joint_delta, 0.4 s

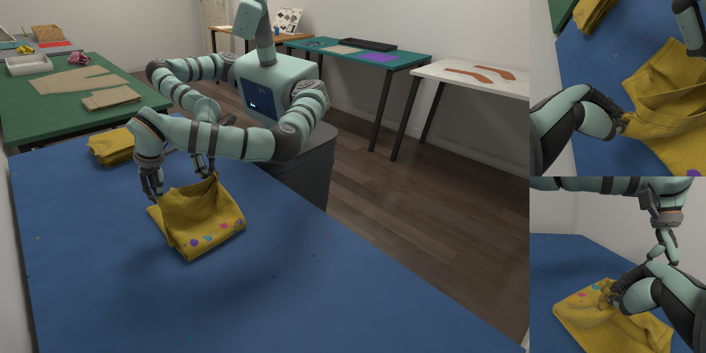R joints 111 23 -85 101 54 -60 132, 479 217 130, 0 56 -83, 93 31 21, 0, tips 14 39 102, 19 49 106, 4 45 105. L joints 89 54 -52 71 126 -106 -11, 629 216 126, 1 32 -95, -20 93 32, 0, tips 11 -37 102, 17 -45 105, 3 -45 104. Torso joints 151. Base. Camera 785 815 582, -53 -63 -57, -77 64 0

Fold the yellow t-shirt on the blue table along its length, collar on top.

R458550512556435513529500t502523487i498480491m500491495 L538463460488478470545500t505477487i499518491m502508496 B500500500
